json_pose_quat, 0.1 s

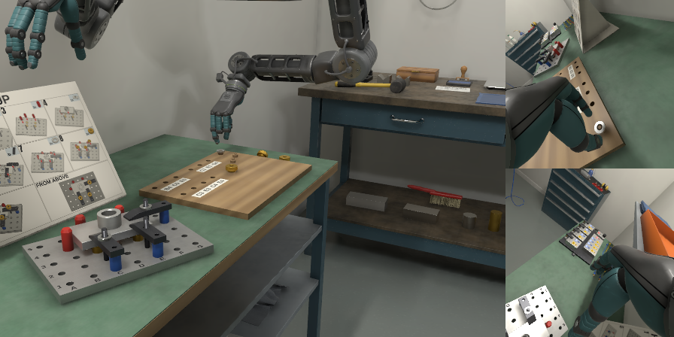R 634 -48 370, 0 0 -100, 100 0 0, 96, tips 15 -12 123, 21 106 124, 4 106 125, -13 107 122. L -36 -72 66, 0 1 -100, -100 9 0, 22, tips 15 -21 125, 15 -72 125, 6 -43 75, -10 -40 66. Base. Camera 1303 565 471, -88 -35 -32, -38 93 1
{"right": {"position": [0.634, -0.048, 0.370], "rotation": [0.000, 0.707, 0.707, 0.000], "gripper": 0.096, "thumb": [0.015, -0.012, 0.123], "index": [0.021, 0.106, 0.124], "middle": [0.004, 0.106, 0.125], "ring": [-0.013, 0.107, 0.122]}, "left": {"position": [-0.036, -0.072, 0.066], "rotation": [0.003, -0.674, 0.738, 0.001], "gripper": 0.022, "thumb": [0.015, -0.021, 0.125], "index": [0.015, -0.072, 0.125], "middle": [0.006, -0.043, 0.075], "ring": [-0.010, -0.040, 0.066]}, "base": [0.000, 0.000, 0.000]}

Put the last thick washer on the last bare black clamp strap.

{"left": {"position": [-0.031, -0.072, 0.052], "rotation": [0.006, -0.674, 0.738, 0.004], "middle": [0.006, -0.044, 0.074]}}
